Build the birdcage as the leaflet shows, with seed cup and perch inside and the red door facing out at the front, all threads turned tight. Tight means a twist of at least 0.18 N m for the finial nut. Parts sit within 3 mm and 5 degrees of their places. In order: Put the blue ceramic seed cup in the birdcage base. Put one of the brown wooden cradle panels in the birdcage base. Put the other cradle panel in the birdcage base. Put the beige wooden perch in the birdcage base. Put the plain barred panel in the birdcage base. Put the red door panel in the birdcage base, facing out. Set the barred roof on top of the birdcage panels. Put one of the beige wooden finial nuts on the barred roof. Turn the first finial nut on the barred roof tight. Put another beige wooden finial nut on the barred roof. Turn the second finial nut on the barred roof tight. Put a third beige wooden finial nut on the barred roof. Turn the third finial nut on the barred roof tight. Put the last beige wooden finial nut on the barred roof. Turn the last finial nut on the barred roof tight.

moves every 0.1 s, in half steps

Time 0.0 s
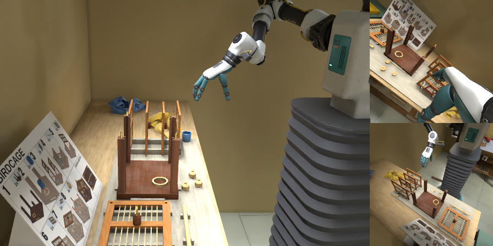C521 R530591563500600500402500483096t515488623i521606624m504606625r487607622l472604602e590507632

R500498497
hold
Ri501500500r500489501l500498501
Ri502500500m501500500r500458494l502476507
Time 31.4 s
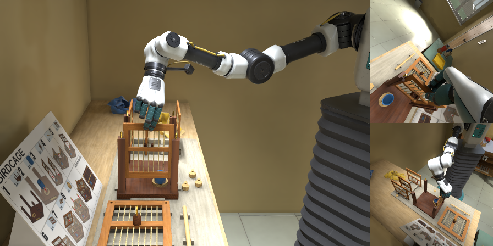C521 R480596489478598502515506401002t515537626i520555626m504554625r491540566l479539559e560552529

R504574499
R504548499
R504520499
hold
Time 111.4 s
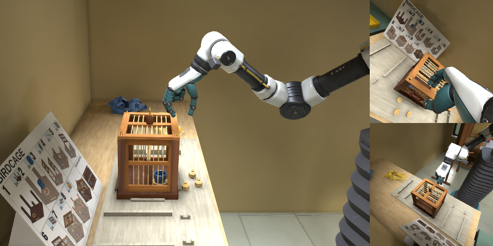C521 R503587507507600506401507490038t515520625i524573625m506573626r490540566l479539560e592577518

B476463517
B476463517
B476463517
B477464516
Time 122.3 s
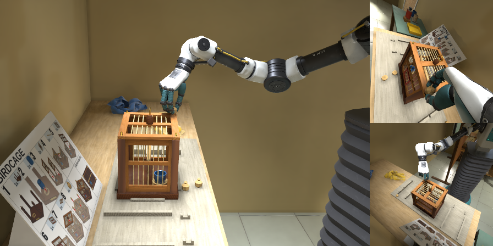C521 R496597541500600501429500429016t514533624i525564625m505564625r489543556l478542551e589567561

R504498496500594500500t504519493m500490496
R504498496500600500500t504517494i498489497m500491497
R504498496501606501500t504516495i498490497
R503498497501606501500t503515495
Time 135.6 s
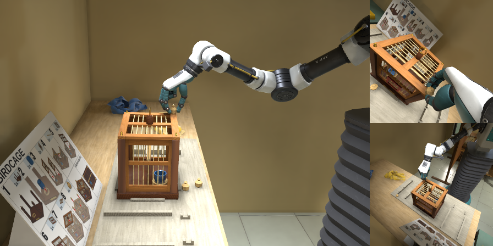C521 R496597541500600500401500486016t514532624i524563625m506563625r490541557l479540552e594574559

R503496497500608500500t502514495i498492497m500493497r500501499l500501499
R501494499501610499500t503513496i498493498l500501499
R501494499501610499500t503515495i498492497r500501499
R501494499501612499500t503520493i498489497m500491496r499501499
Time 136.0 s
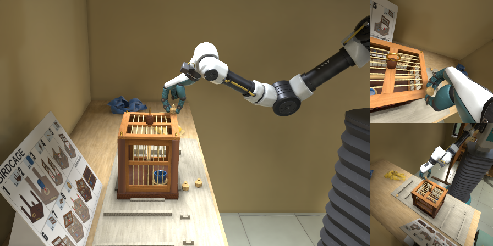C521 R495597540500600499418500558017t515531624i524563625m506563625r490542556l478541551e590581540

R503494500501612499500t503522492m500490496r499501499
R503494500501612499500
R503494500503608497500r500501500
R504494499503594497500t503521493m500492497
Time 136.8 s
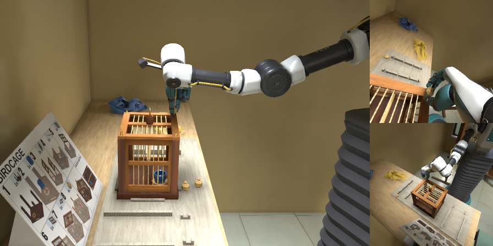C521 R495597540499600500523500597017t515530624i524562625m506562625r490543556l478541551e571558514

Ri498494498m500495498
R504494499500502500500t503515496
Rt502514496m500496498
Rt502513496
Rt502511497i499495499m500496499
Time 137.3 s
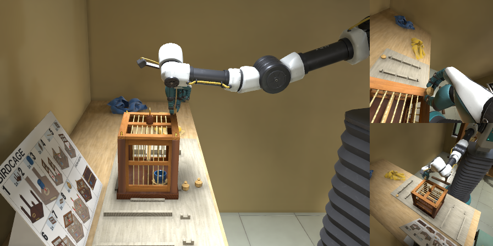C521 R495597540500600500525500597017t515530624i524563625m506562625r490543556l478541551e570555513

R506494500500492500500t501505499i499498500m500498500
R506494500500480500500t500499500i500501500m500501500
R506496500500460500500t500497500i500502500m500503500
R504496499500440500500t499496500i500504500m500505500
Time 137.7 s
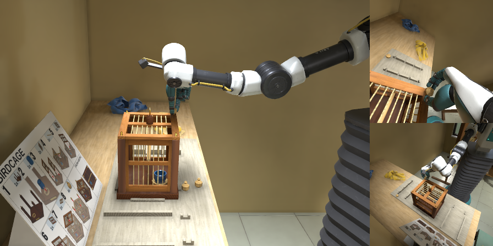C521 R495596541500600500512500599021t516528625i524564625m506564625r490543556l478541551e573561515

R504498499500426500500t499495500i500505500m500506500r500498503l500500502
R503496500500412500500t500497500m500504500r500497504l500499503
R503498500500400500500r500498506l501498506
R504498499501390501500r500500504
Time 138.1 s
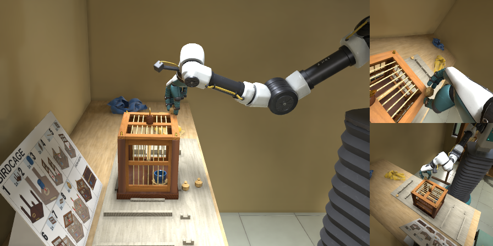C521 R495597541500600500454500589030t515524624i524569625m506570625r490540560l478540554e583576525

R504496499501386501500r500500503l500500503
R501496499500386500500r500500502l500500502
R501496499500386500500r500500502l500500502
R501496499499386499500r500500502
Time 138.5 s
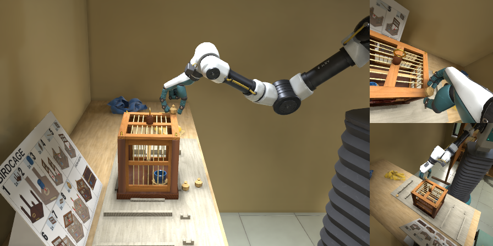C521 R495597541500600501404500528031t515524624i524569625m506570625r490540564l478539558e592580546

R503496497497388500500r500500502
R501496499497392500500
R503496500497398500500
R501494499497404500500
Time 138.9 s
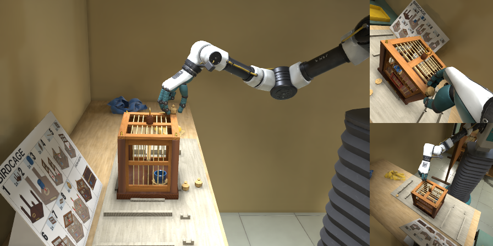C521 R496597541500600502411501455031t515524624i524569625m506570625r490540566l478539559e592571561

R500496500499406499500
R500496500499410499500
R501496499497424500500
R503496497499442501500
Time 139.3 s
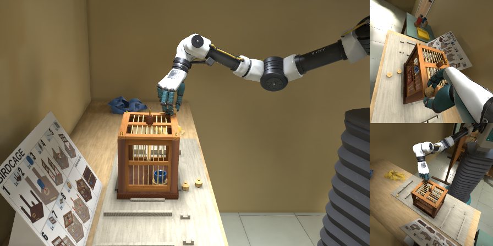C521 R495597541500600500453500412031t515524624i524569625m506570625r490540566l478539559e582563555

R504496499500452500500
R506494500500454500500
R504494499500458500500
R506494497501472499500
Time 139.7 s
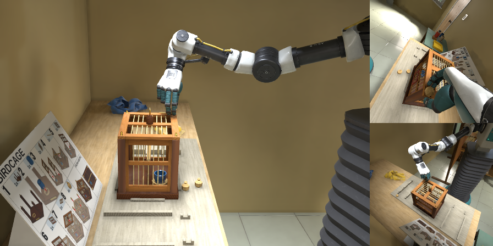C521 R495597541500600500483499401031t515524624i524569625m506570625r490540566l478539559e573552546

hold
R507496499501498501500
hold
hold
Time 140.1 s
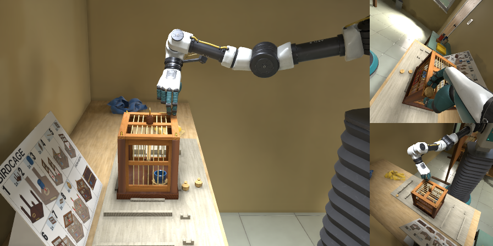C521 R495597541500600500489500401031t515524624i524569625m506570625r490540566l478539559e571549544

hold
Rt500505500i500495500m500495500
R506494497500502500500
R506494497500506500500t500505500i500495500m500494500
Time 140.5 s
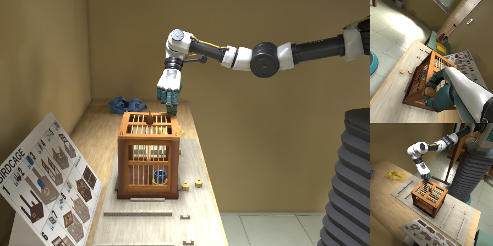C521 R495597541500600500488500401024t515527624i524566625m506566626r490540566l478539559e571550544

R506496500500512500500i500498500m500498500
R506496500500526500500t500510497i499495499m500495498r500500499
R506496500500542500500t502524492i498489496m500490495r500500497l501500498
R506496500501560501500t504531487i497484494m499486493
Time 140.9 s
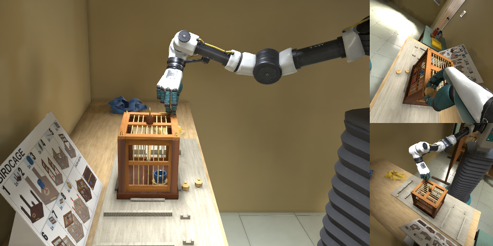C521 R495597541500600500471501404017t514531624i524564625m506563625r490540565l479539559e577557550

R504496499500572500500t504528488m499487494r500500497l501500497
R506494497499582501500t503519493i498488496m500491496r500500497
R504494496499588501500t502515495i498490497m500493497l501500498
R504494496499594501500r500500497l500500498
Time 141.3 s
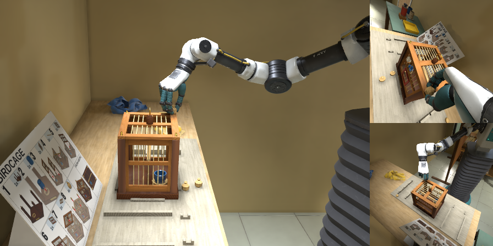C521 R495597541500600501426500433016t514532624i524563625m506563624r490540561l479540556e589568561

R503496497500598500500t503517494m500492497l500500498
R503496497500602500500t504520493i498489496m500491496r500501497l500500498
R501494496500606500500t504519493r500501497l500501498
R503494497500610500500t503520493i498488496l500501498
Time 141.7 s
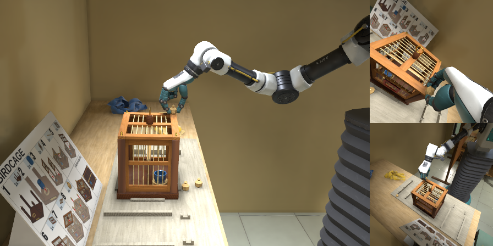C521 R496597541500600500400500497016t515532624i524564625m505562624r490541558l479540553e594577556

R501494499500612500500t503521492r500501498
R501496499501612499500t503522492i498487496m500490496l500501499
R501494499501610499500r499501499
R501494499503610497500m500491497r499502499
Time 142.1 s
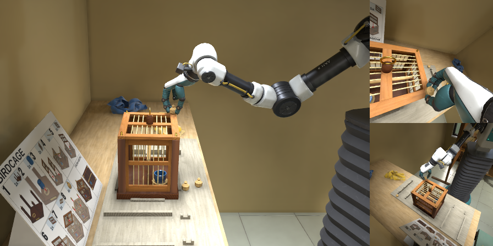C521 R495597541500600499426500567016t515531624i524563625m505562624r490542556l478541551e588581534

R501494499503608497500t503521492i498488496m500492497
R503494500503606497500t503520493i498490496m500493497
R504494499501594499500t504518494i498490497
R504494499501578499500i498491497m500494497
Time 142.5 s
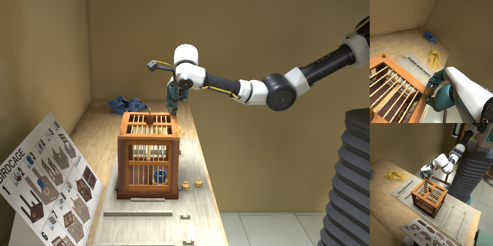C521 R495597540500600500488500599016t514531624i524562625m505562624r490543556l478542551e577569518

R504494499501566499500t504518494
R504494499501554499500
R504494499500532500500t504519494
R506494500499512499500t504520493i498490496m501493497
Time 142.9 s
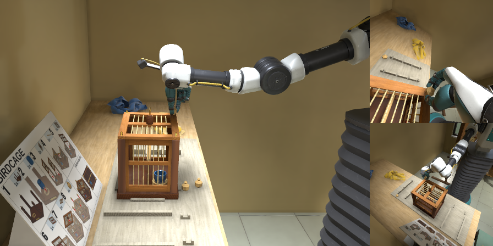C521 R495597540499600500524500597016t514531624i524563625m505562624r490543556l478542551e570556513

R506494500
hold
Rt504519494i498491498
R504494499501492499500t502508498i499496499m500497499
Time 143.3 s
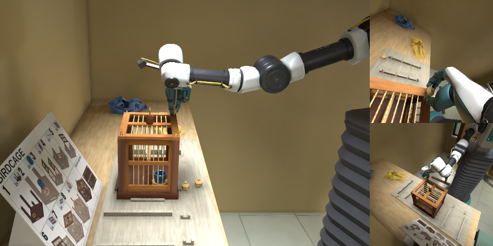C521 R495597540500600500525500597017t514531624i524563625m506562624r490543556l478542551e570555513

R504494499501480499500t500499500i500501500m500501500
R504494499499460499500t500497500i500503500m500503500
R504494499499440499500t500496500i500504500m500504500
R506496497501426499500i500503500m500503500
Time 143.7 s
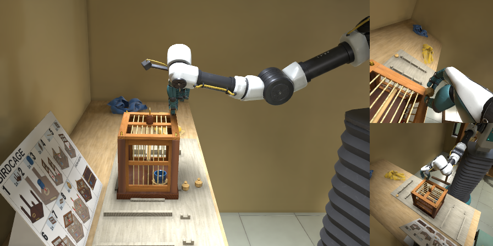C521 R495597541500600500494500600025t514526624i524566625m506566624r490543556l478542551e575565516

R506496497501412499500i500501500
R504496499500398500500
R504494499500388500500t500499500i500501500m500501500r500498504l500499502
R503494500500386500500i500502500m500502500r500499504l501498505
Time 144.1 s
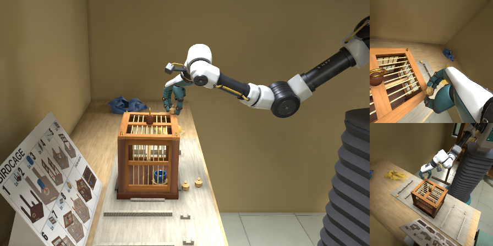C521 R496597541500600501430500571027t514525624i524567625m506567625r490542558l478541552e586579529

R501494499500384500500r500498507l500499504
R501496499497386500500t501499500r500500504
R503496497497386500500m500501501r500501503l500500502
R503496497497386500500r500500502
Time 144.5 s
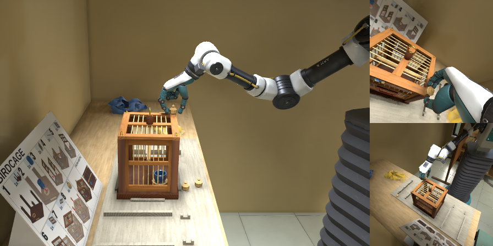C521 R496597541500600501400500499030t515524624i524569625m506569625r490542563l478540556e593579551

R503494497497390500500r500500502
R501494499497400500500l501500502
R500494500497406500500r500499501
R500494500497406500500r500499501
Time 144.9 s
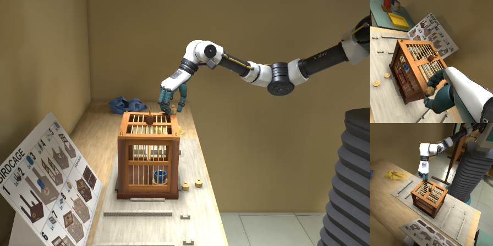C521 R496597541500600501424501434030t515524624i524569625m506570626r490541565l479540559e591569561

R500494500497408500500r500499501l500499501
R501494499497426500500
R503496497499444499500
R504496499500456500500
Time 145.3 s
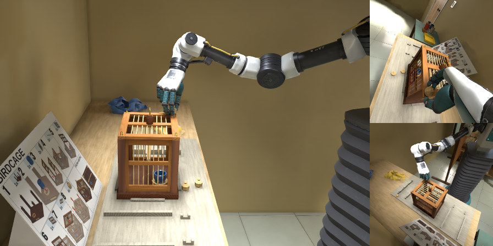C521 R495597541500600500464500407030t515524624i524569625m506570626r490540566l478539559e580560553

R506496497501458501500
R504496499501458501500
R506494497500468500500
hold
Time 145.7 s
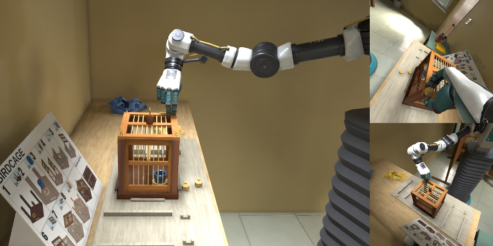C521 R495597541500600499488499401030t515524624i524569625m506570626r490540566l478539559e571550544

hold
hold
hold
Rm500498500
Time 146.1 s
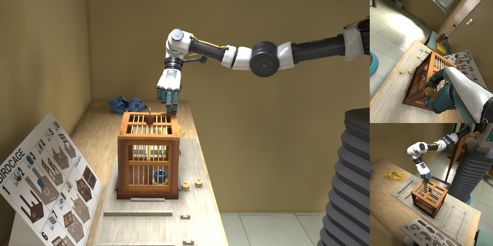C521 R495597541500600500488500401030t515524624i524569625m506570626r490540566l478539559e571549544

Rt500504501i500497501m500494500
hold
R506496497500504500500t500504500i500495500m500495500
R506496497500512500500t500501499i500498499m500499499
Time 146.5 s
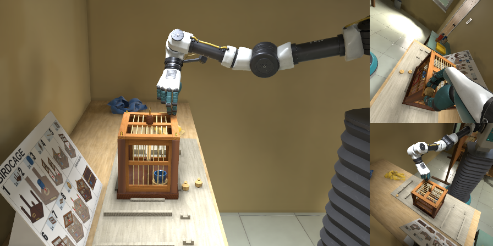C521 R495597541500600500486500401022t515528625i524565626m506564626r490540566l478539559e571549544

R506496500500526500500t500510497i499495498m500495498r500500499l501500499
R507496501501542501500t501518495i499492498m500492497r500500497l501500497
R507494501501560501500t502521494i499490498m499491497
R506494500500572500500t503523492i498487496m499489495r500500497l501501497
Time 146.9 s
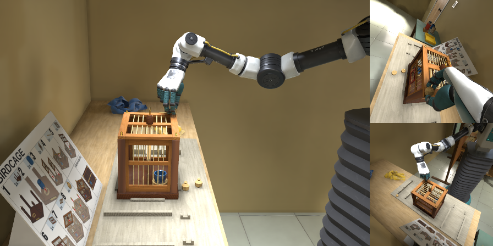C521 R495597541500600501456501410017t514532624i524564625m506563625r490540563l479539557e580560553

R506494497499582501500t505524491i497486495m499487494r500500497l501501497
R504496496499590501500i497486495
R503494497499594501500r500500497l500500498
R503494497500598500500t504522492m500489495r500501497l500500498
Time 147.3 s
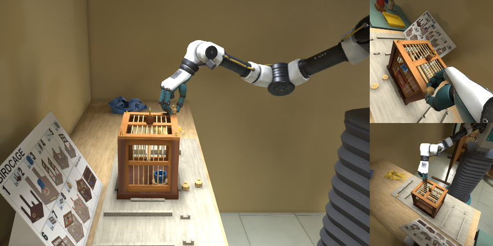C521 R496597541500600500412500453016t515532624i524563625m505562625r490540560l479540554e592569562

R503494497501604501500t504519493i498489496m501491496
R503494497501606501500t503517495m501491497r500501498l500501498
R501494499501610501500t503515495i498490497m501492497r500501498
R501494499501610501500t503514495i498490497m500492497
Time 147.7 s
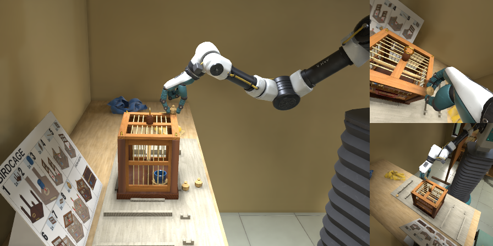C521 R496597541500600499403500525017t515531624i524564625m506562625r490541557l479541551e593579551

R501496499503610500500t503514496i498491497m500493497r500501499l500501499
R501496499501610499500t503514496r499501499
R501494499501612499500t502517495i498490497r499502499
R501494499501610499500t503518494m500493497
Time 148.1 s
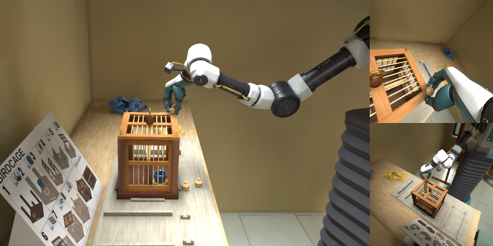C521 R495597541500600499447500585017t515530624i524563625m506562625r490543556l478542551e585579529

R503494497503606497500t503519494i498490497
R504494499503592497500
R504494499503576500500
R503494500503566500500
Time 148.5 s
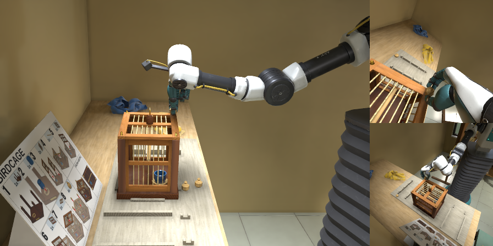C521 R495597541500600500505500600017t515530624i524563625m506562625r490543556l478542551e575566516

R503494500501554499500
R504494499500532500500
Rt504518494
hold
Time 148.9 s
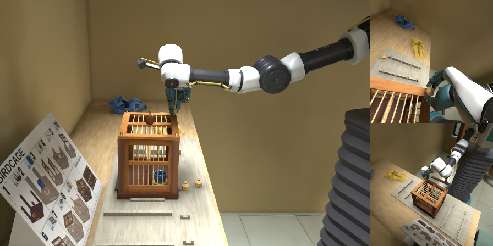C521 R495597541500600500525500597017t514530624i524563625m506562625r490543556l478542551e570555513

hold
R504494499500490500500t503511497i499494498m500496498
R503494500500476500500t500502500i500499500m500499500
R503494500500456500500t499498500i500502500m500502500
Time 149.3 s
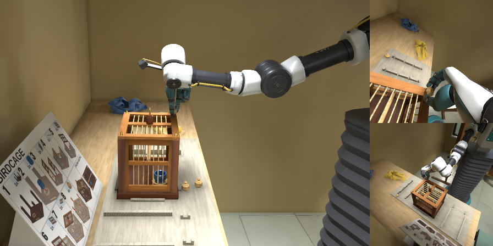C521 R495597541500600500514500599019t515529624i524564625m506562625r490543556l478542551e571559514

R503494500500436500500t499496500i500504500m500504500
R504496499500422500500t500496500i500505500m500504500
R504498499500408500500i500503500m500503500
R503498500500396500500m500503500r500499502l500499501
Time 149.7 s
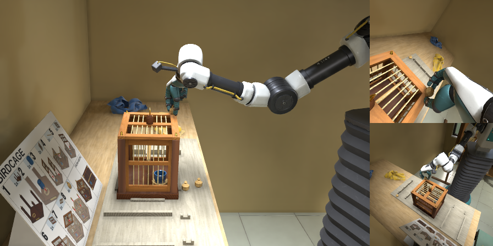C521 R495597541500600500458500591028t515525624i524568625m506567625r490543556l478542551e580574522

R503496500500388500500i500501500r501496504l501498505
R504496499500386500500m500502500r500499505l500499504
R504496499500384500500r500499503l501498504
R503496497500386500500r500501504l500499504
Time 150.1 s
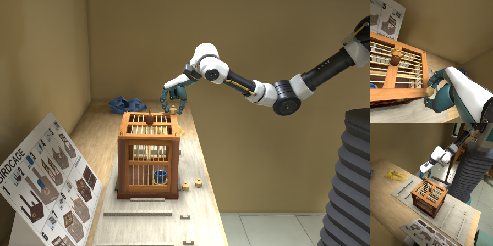C521 R496597541500600501406500533030t515525625i524569625m506569625r490541561l478539556e591581541

R501496499497386500500l501499504
R501496499497386500500r500501503l500501503
R503494500497392500500r500500502l500500502
R501494499497400500500l500500501
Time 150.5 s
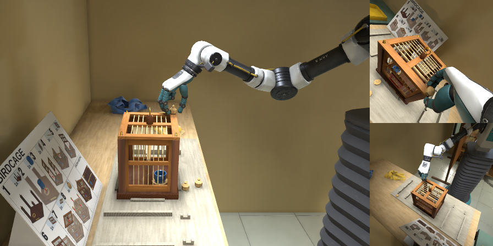C521 R496597541500600502409501458030t515524625i524569625m506569625r490541565l478539560e593573560

R501494499497406500500r500499501
R500496500499408499500r500499501
R500496500499412499500
R501496499499430499500
